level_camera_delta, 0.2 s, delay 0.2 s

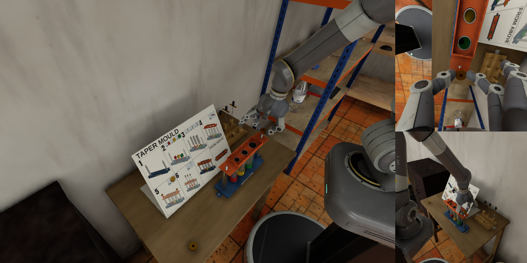R 277 612 650, -6 100 5, -79 -8 61, 21, tips 0 -24 176, 30 95 176, 0 21 178, -30 95 176. Base. Camera 822, -1 69 72, 100 1 0

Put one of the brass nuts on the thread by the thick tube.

R501504499500500500484t500516494i500500499m500477491r500500499 B500500500
